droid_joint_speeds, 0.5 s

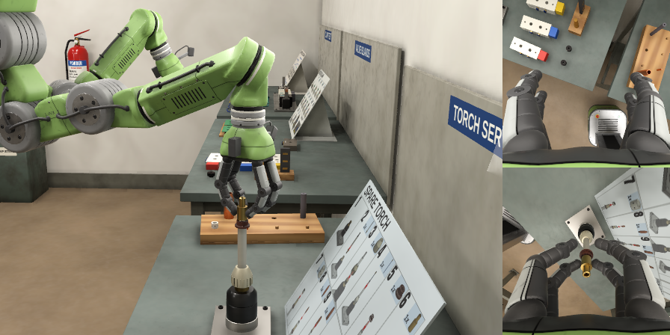R joints 37 13 81 20 119 149 131, 481 -497 1020, 0 0 -100, 66 -75 0, 24, tips 18 -20 147, 18 20 146, -18 16 146, -18 -16 146. L joints 13 -22 92 66 61 -141 135, 535 273 1096, 46 0 -89, 0 -100 0, 126, tips 18 74 147, 18 -74 147, -18 -74 147, -18 74 147. Torso joints 717. Base. Camera 177 -1447 1363, 30 92 -26, 95 -31 1

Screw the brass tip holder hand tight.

[0.03, -0.18, 0.28, -0.11, 0.05, -0.05, -1.95, 0.76, 0.000, -0.005, 0.000, 0.000, 0.002, 0.000, 0.000, 0.009, 0.001, 0.000, -0.008, 0.001, 0.00, 0.01, 0.01, -0.01, 0.01, -0.01, 0.01, 0.00, 0.000, 0.000, 0.000, 0.000, 0.000, 0.000, 0.000, 0.000, 0.000, 0.000, 0.000, 0.000, -0.004, 0.000, 0.000, 0.000]
